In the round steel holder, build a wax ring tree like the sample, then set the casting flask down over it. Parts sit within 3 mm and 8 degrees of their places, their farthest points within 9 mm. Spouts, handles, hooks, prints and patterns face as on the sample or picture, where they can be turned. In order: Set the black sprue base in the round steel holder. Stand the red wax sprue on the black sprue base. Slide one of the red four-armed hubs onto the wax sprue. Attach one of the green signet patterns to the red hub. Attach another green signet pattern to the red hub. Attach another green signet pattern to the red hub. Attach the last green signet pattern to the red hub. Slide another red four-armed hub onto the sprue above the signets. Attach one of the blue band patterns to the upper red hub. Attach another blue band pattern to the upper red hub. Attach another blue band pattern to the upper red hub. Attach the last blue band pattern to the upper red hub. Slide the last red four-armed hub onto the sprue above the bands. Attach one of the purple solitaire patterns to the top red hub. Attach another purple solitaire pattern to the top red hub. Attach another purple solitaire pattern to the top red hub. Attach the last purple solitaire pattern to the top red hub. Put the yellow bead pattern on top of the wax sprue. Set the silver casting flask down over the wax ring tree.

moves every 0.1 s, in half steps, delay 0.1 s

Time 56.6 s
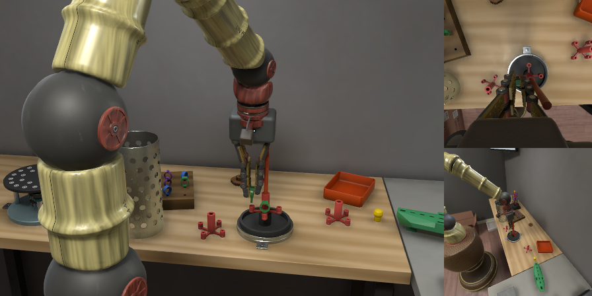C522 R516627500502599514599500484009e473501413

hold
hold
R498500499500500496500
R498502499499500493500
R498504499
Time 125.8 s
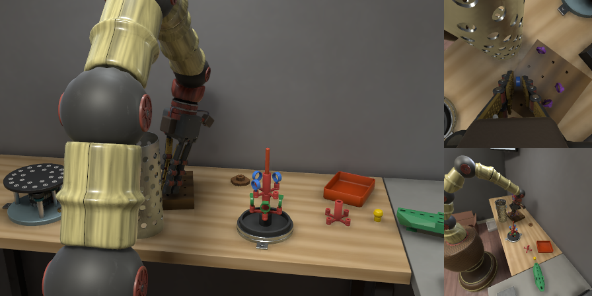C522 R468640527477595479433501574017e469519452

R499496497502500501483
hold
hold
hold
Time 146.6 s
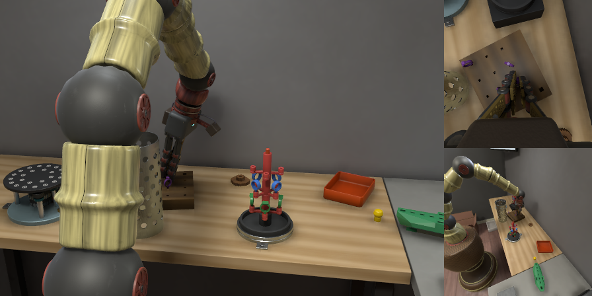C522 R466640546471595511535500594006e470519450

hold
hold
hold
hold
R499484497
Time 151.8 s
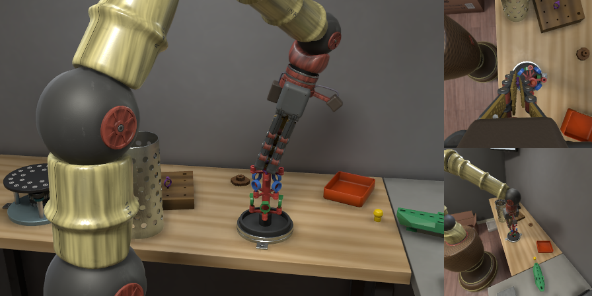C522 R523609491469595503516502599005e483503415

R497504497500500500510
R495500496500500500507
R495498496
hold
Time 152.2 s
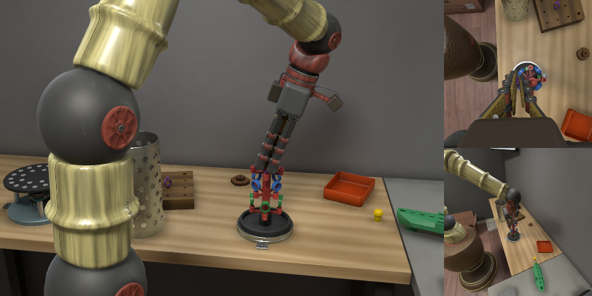C522 R523609491469595503516502599005e483503415

hold
hold
hold
hold
R503482497
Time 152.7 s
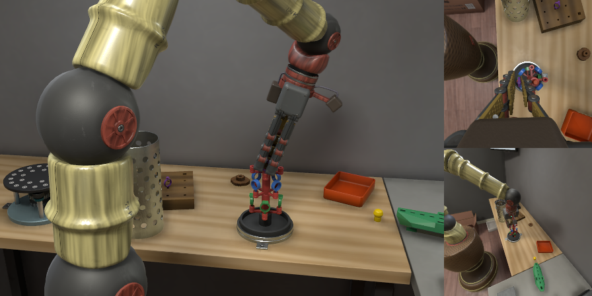C522 R523610491469595503516502599013e483503414

R509468495
R509460489
R504462486
R483472495500496500500
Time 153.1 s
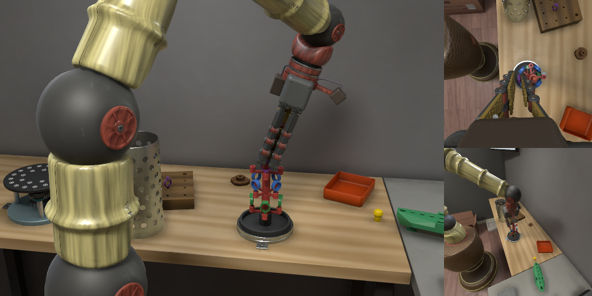C522 R525604490469595503516502599013e482502412

R462486507500492500500
R440500521500484500500
R428508534500476500505
R421516546500470500500
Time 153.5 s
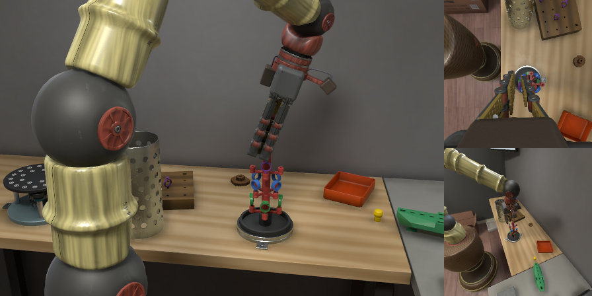C522 R516602493469595500507502600013e478502414

R420520552502466501500
R420526556502466501500
R422530557502466501500
R425534561504466502500
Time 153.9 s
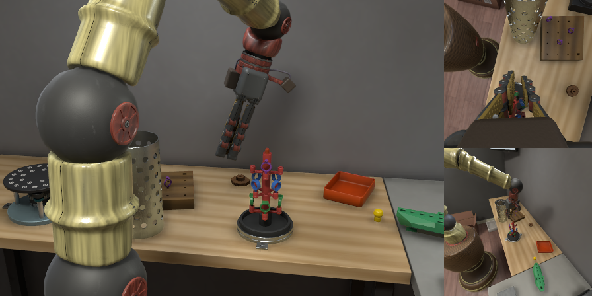C522 R499608505470595492482503598018e476505424

R428536562504466502500
R430538563504466502500
R430540563504466502500
R433540562502466501500
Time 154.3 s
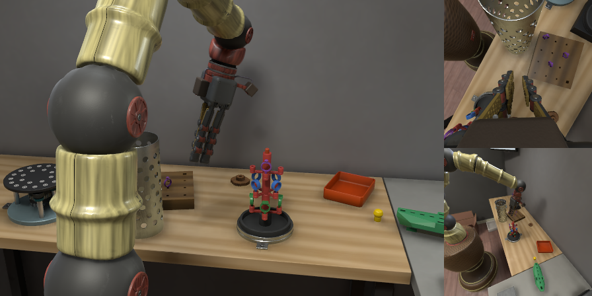C522 R483616519473595485457502590018e473511438

R436542561502466501500
R442542557504468502500
R449542550504472502500
R467538534504480502500
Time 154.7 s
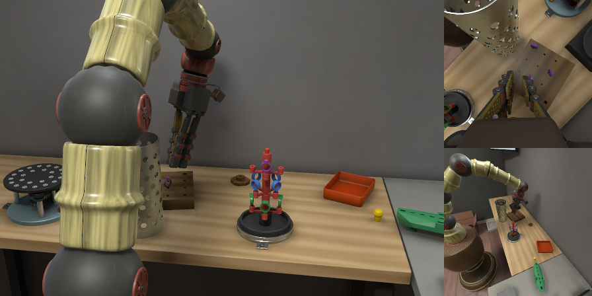C522 R470626533477595479436501577018e469520452

R484532517502490501500
R494516504
R498502499502500501500
hold
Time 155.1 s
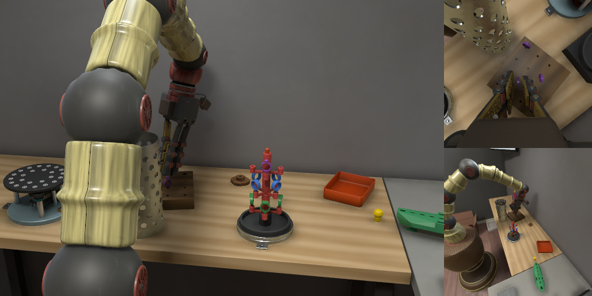C522 R466632536478595478430501572018e468523456

hold
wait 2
R501498498
hold
hold
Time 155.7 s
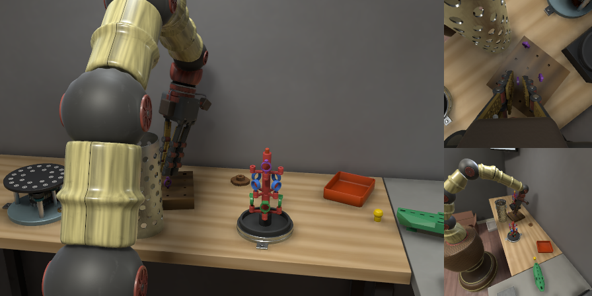C522 R467632536478595479430500572018e468523456

R501496498
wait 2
R499508497
R499520497
R499524497
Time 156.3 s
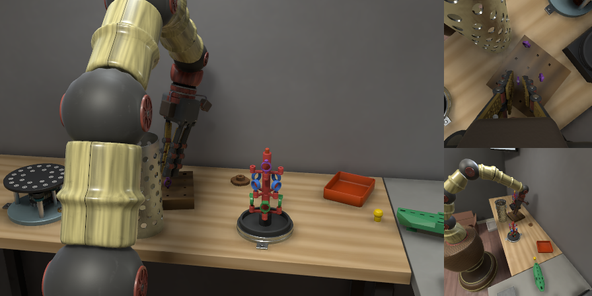C522 R467635536478595479430500572018e469523457

R501520498500502500500
R501520498
R499520497
R499512497
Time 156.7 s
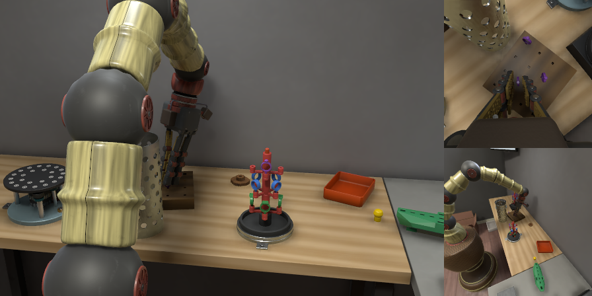C522 R467640537478595479431500572018e469525458

hold
hold
R499496497500500500482
hold
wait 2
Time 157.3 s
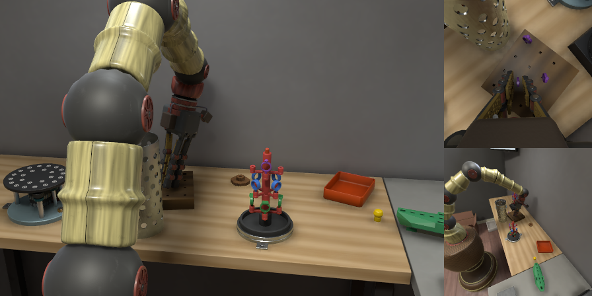C522 R467640537478595479431500572015e469526459

hold
hold
hold
hold
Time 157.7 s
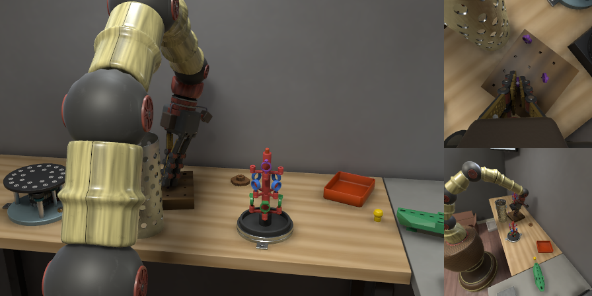C522 R467640537478595479431500572005e469526459

hold
hold
R499484497
R502470496
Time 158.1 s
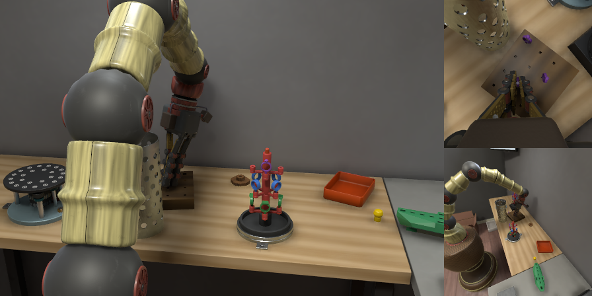C522 R467640537478595478431500572005e469525458

R504458495500502500500
R510452493500506500500
R527446484500516500500
R548442475498526499500
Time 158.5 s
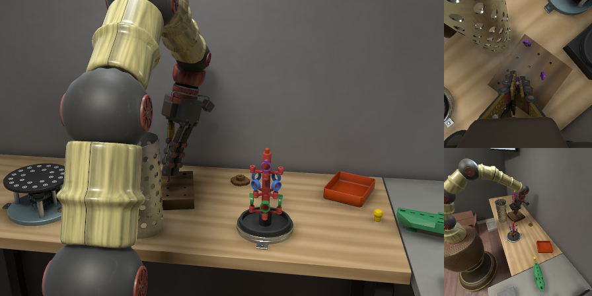C522 R470630535477595480435500576005e470521453

R566442470498532499500
R574446467498532499500
R576454466498532499500
R578460467496534498500
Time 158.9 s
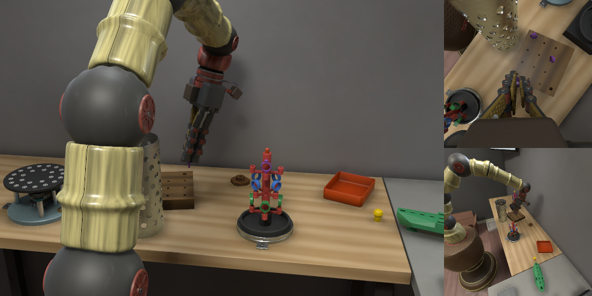C522 R485619528472595486456501590005e476515444

R579464465496534498500
R580464463496532498500
R580462463498532499500
R578462462498532499500
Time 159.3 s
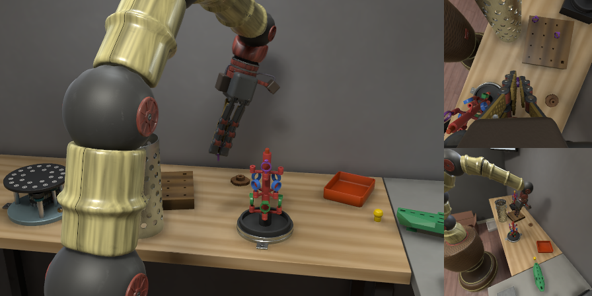C522 R503612521469595491480503598005e482511437

R578460462496532498500
R576460462496532498500
R568464465499530497500
R558470467499526497500
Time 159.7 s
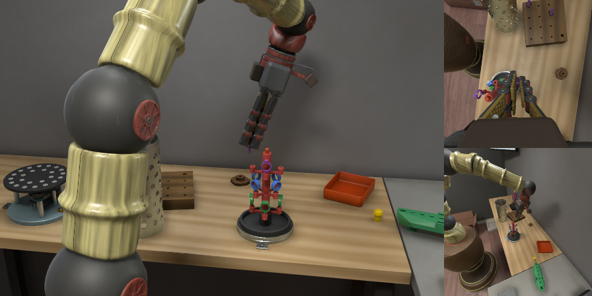C522 R520604513468595497504504600005e487509430

R542480470498520499500
R527494475498514499500
R507510479
R494516484
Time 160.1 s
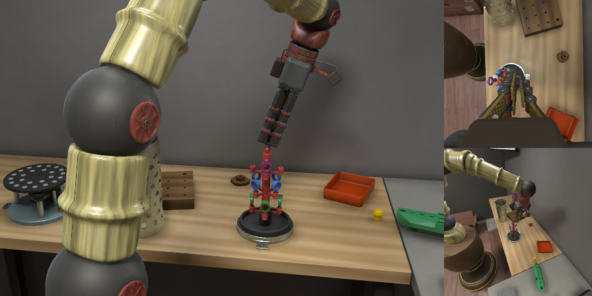C522 R526603508469595500515505599005e488508426

R491512490
R496500494500500500500
hold
R499496497
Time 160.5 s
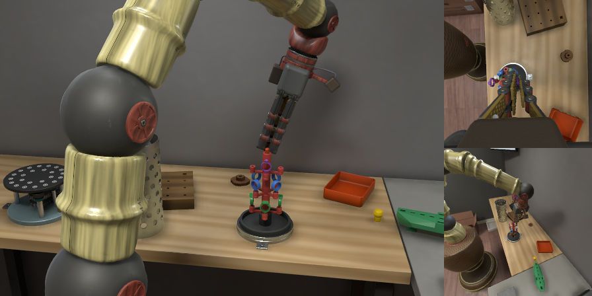C522 R526605507469595500515505599005e488508426

hold
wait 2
R495496498
hold
R497496497
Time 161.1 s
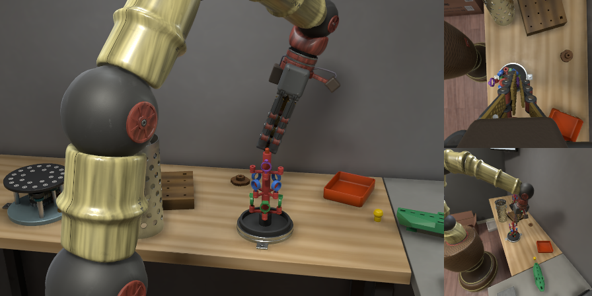C522 R525605507469595500515505599005e488508426

hold
hold
R500500496
R501502494
R500504496
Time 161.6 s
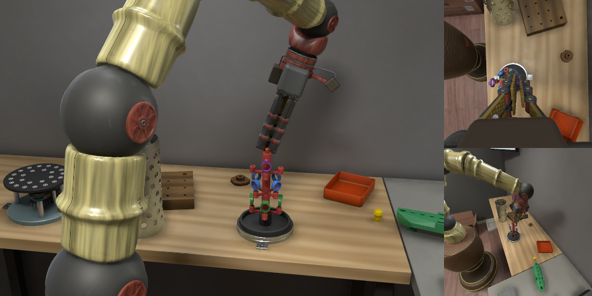C522 R525605507469595500515505599005e488508426

R499504497
R499506497
R499508497
R499510497
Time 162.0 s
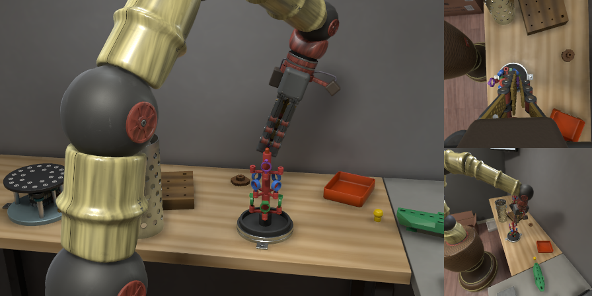C522 R526607506469595500515505599005e488508426

R499512497
R497514497
R497514497
hold
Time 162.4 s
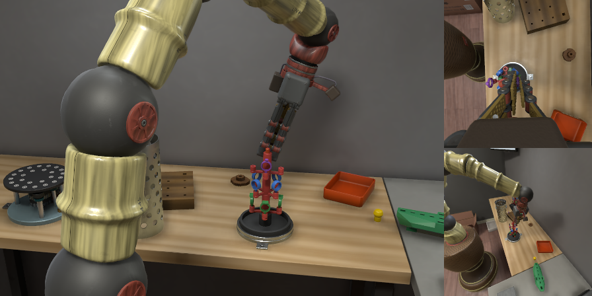C522 R526610506469595500515505599005e489509427

hold
R498502499498500499510
R498498499498500499507
R496498498500500500500
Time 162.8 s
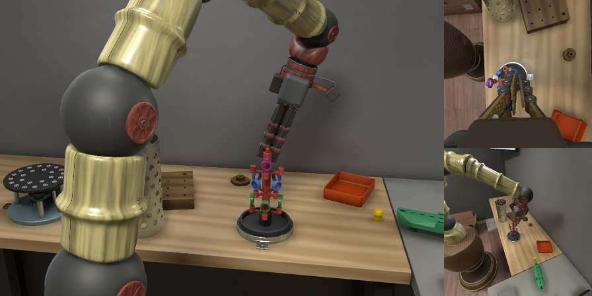C522 R526610507469595500515505599005e489509427

hold
hold
R499496497
hold
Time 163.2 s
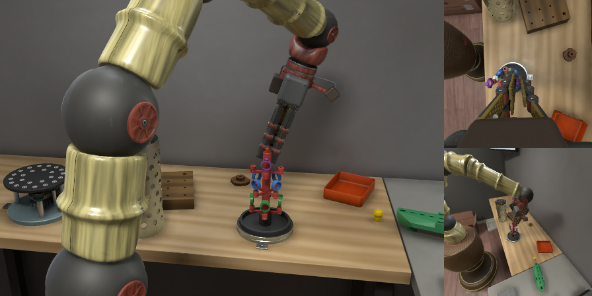C522 R526610507469595500516505599013e489509427

hold
hold
R502480496
R508466497
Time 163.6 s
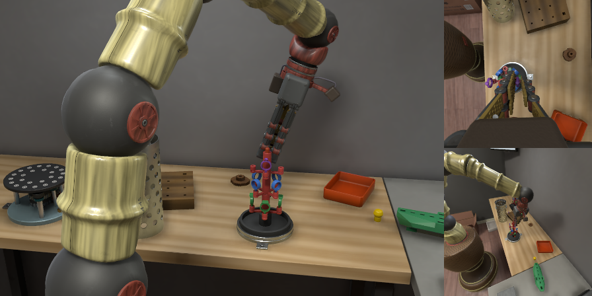C522 R526609507469595500515505599013e489509427

R510458502
R504460511500504500500
R481466522501512498500
R456478531499520497500
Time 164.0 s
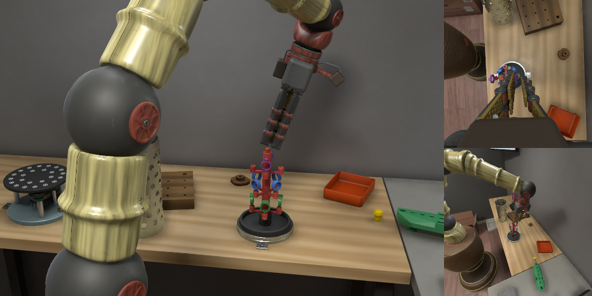C522 R526601510469595501520505598013e488508426

R432484535500528496500
R417490540501534494505
R411498542501536494500
R410504539502538496500
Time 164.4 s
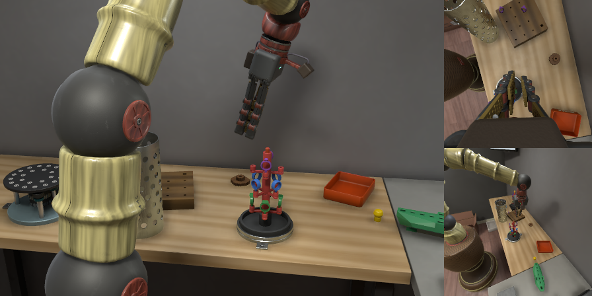C522 R510599519475596507542504590013e479505424

R411512537501538498500
R409516532500536496500
R409522527500536496500
R408528520499536497500
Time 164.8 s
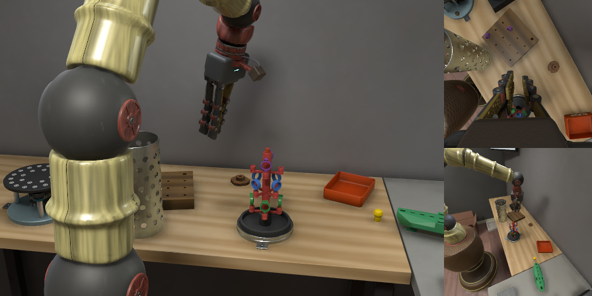C522 R490604527481597513566503575018e471503423

R408534514497536497500
R410536510497536497500
R411540504499536497500
R414544497499538497500
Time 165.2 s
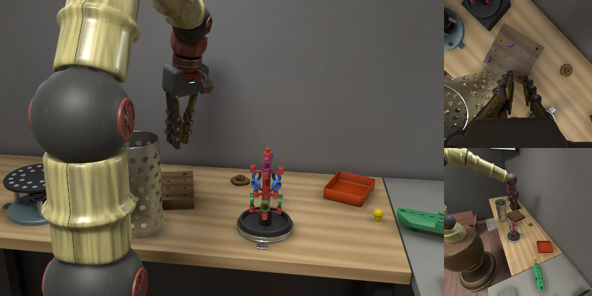C522 R471613529488598515584502554018e464503423

R416546491497538497500
R419548486496536498500
R425552482496534498500
R435550480496532498500
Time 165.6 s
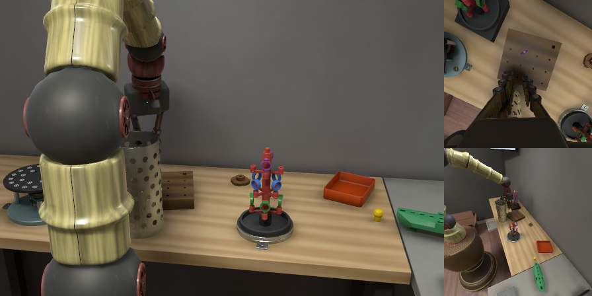C522 R453624527496599515596500529018e458505424

R455544482497522501500
R477536488499514502500
R494518495
hold
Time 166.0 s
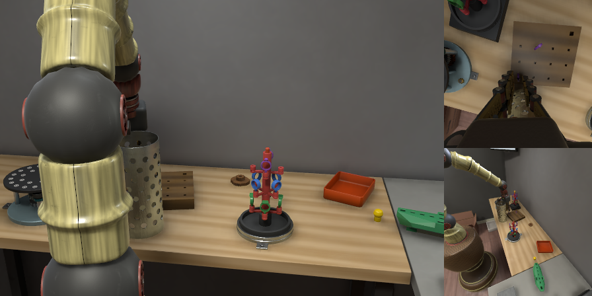C522 R446632525498599514598499518018e455506427

hold
hold
hold
R503498497
R505498498
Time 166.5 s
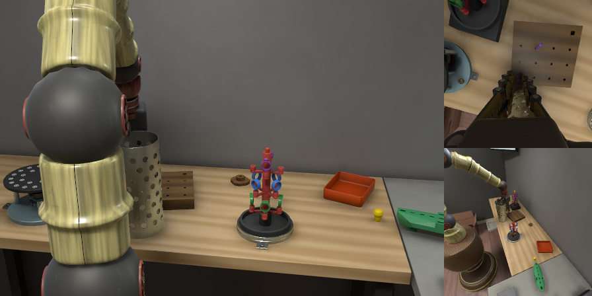C522 R446632525498599514598500518018e455506427

hold
hold
hold
R500480504
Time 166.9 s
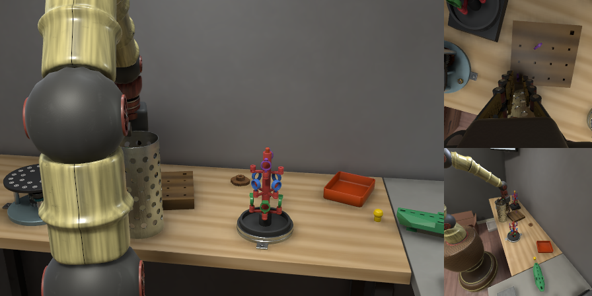C522 R446632525498599514598500518018e455506427

R501466512500504500500
R505466518502516501500
R509476519504528502500
R512484523506534501500
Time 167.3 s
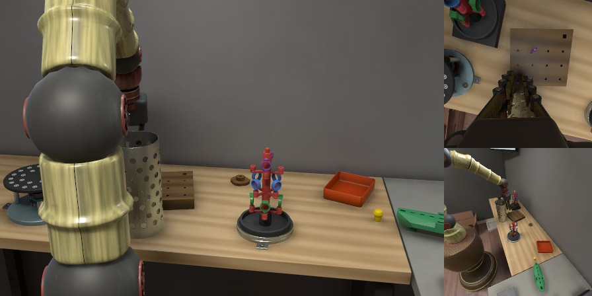C522 R447626528499599515600500507018e455506426

R513488525507534499500
R513490525507534499500
R513494525506534501500
R513496525507534499500
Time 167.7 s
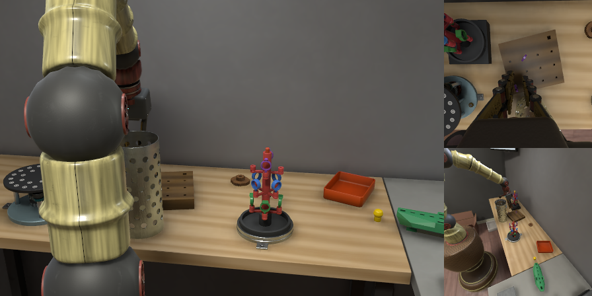C522 R450625534504598520598500481018e455506429

R515496526507534499500
R514496524507534499500
R515500524505532498500
R515504524506532496500
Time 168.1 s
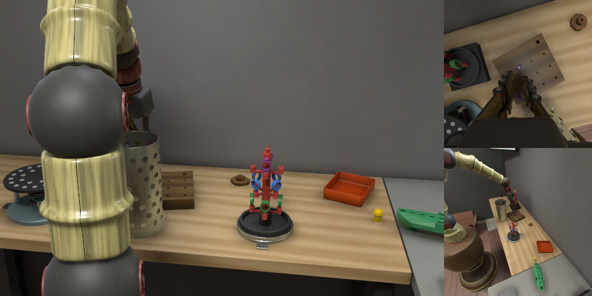C522 R452625540511597522590500456018e454508432

R514508522506534496500
R512512516506534496500
R511518514506532496500
R508524508505526498500
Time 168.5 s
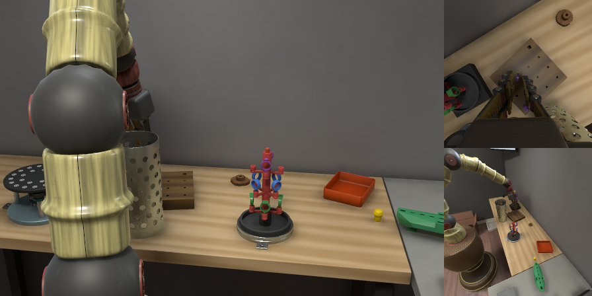C522 R455628545519596522576500435018e452511438

R504524502503518497500
R503514497
hold
hold
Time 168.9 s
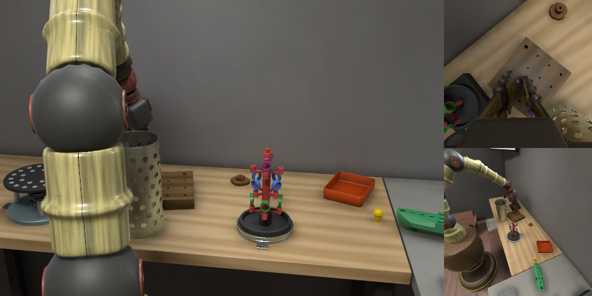C522 R455632545522595522571500429018e452513440

hold
R502508501
R502520501
R502524501
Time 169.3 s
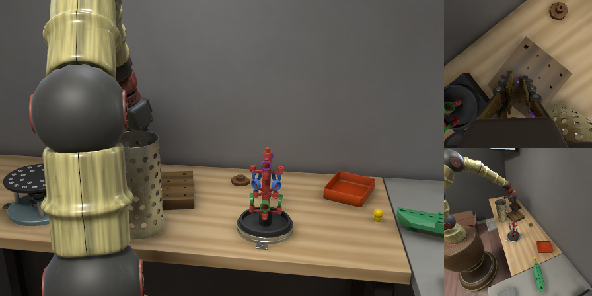C522 R455635545522595522571500429018e451514441

R501520498
R501518498
R501518498
R501512498
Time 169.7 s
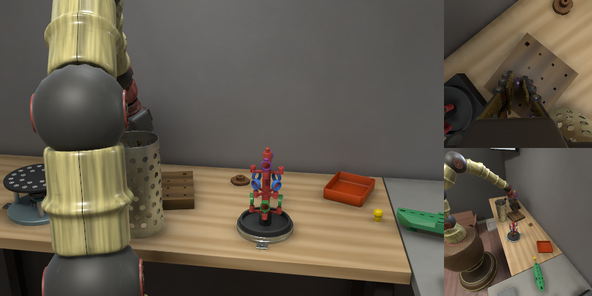C522 R455640546522595522571500429018e451516443

hold
hold
R503496497500500500482
hold
hold
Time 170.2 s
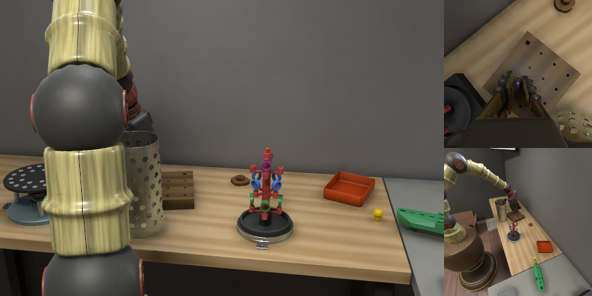C522 R455640545522595522571500429018e451516443

R501496498
hold
hold
hold
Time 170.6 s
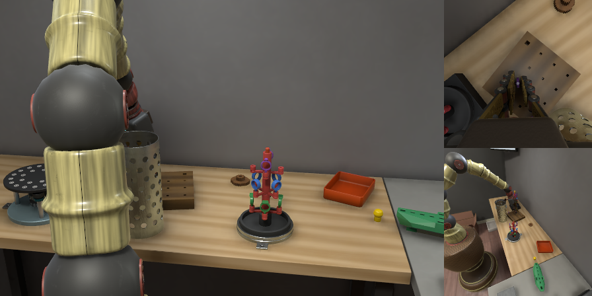C522 R455640545522595522571500429006e451516443

hold
hold
hold
hold
